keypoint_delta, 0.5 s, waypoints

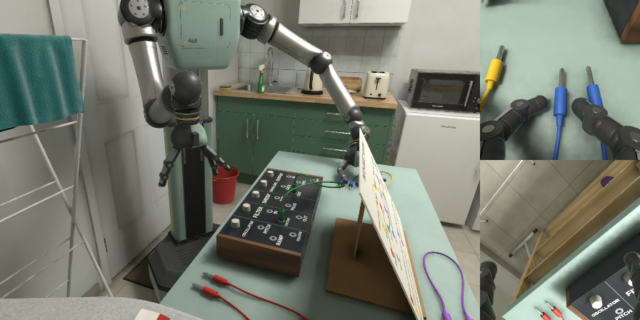R -129 329 720, -1 100 0, 87 1 49, 126, tips 0 -76 145, 23 103 129, 0 74 147, -23 103 129. L 424 466 989, -33 57 -75, -91 3 42, 24, tips 0 21 145, 23 -103 129, 0 -20 147, -23 -105 127. Base. Camera 1281, 1 36 93, 100 -1 0

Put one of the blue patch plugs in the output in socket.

R500500499501500501501501501t500500500i500499500r500499500 L501507500517501495482503511t500497500i500501500m500507500r500501501 B500500500
